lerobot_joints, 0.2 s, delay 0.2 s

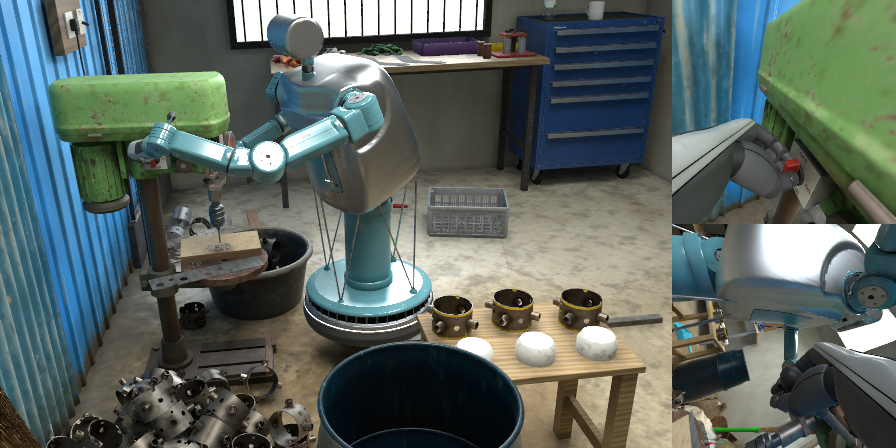R joints -32 44 25 117 -36 77 36, 310 -254 209, 47 72 -51, -29 67 68, 0, tips 15 39 125, 22 52 126, 4 50 125. L joints 93 -2 -42 54 87 -66 17, 666 -128 379, -49 -65 -58, -80 60 0, 9, tips 15 -37 124, 21 -64 125, 5 -58 125. Torso joints 46. Base. Camera 1140 1699 897, -47 -79 -38, -85 52 -4
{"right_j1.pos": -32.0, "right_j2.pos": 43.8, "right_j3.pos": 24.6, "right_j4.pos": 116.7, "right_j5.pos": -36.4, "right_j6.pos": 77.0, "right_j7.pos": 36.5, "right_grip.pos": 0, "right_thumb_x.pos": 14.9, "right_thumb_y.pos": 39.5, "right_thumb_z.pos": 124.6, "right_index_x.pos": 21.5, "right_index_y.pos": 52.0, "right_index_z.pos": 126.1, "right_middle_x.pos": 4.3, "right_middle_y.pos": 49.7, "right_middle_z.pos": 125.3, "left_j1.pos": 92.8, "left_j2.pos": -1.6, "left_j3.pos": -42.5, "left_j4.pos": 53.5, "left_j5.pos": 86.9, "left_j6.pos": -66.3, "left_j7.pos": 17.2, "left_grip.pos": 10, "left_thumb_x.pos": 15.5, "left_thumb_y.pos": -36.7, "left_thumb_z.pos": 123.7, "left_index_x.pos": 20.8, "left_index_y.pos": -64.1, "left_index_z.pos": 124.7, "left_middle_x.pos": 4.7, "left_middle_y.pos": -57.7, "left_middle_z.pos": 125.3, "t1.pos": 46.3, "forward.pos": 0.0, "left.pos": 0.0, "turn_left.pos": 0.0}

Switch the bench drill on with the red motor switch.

{"right_j1.pos": -32.0, "right_j2.pos": 44.0, "right_j3.pos": 24.8, "right_j4.pos": 116.2, "right_j5.pos": -36.1, "right_j6.pos": 77.6, "right_j7.pos": 36.3, "right_grip.pos": 0, "right_thumb_x.pos": 21.0, "right_thumb_y.pos": 78.2, "right_thumb_z.pos": 101.1, "right_index_x.pos": 17.6, "right_index_y.pos": 21.7, "right_index_z.pos": 109.7, "right_middle_x.pos": 5.2, "right_middle_y.pos": 36.1, "right_middle_z.pos": 116.8, "left_j1.pos": 88.1, "left_j2.pos": 0.4, "left_j3.pos": -41.0, "left_j4.pos": 60.6, "left_j5.pos": 86.3, "left_j6.pos": -61.6, "left_j7.pos": 12.3, "left_grip.pos": 0, "left_thumb_x.pos": 16.5, "left_thumb_y.pos": -54.8, "left_thumb_z.pos": 116.6, "left_index_x.pos": 20.9, "left_index_y.pos": -53.1, "left_index_z.pos": 121.5, "left_middle_x.pos": 4.5, "left_middle_y.pos": -49.7, "left_middle_z.pos": 121.3, "t1.pos": 46.3, "forward.pos": -0.1, "left.pos": 0.0, "turn_left.pos": 0.0}
